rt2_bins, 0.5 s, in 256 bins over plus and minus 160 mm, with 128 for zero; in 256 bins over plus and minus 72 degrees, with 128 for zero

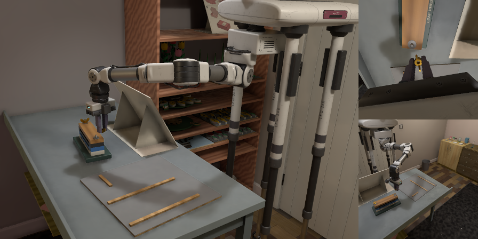R 795 -147 143, -1 0 -100, -94 -35 1, 17. Base. Camera 1135 1133 677, -45 -82 -35, -88 47 3

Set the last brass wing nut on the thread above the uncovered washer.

0 141 110 119 128 128 121 234 128 128 128
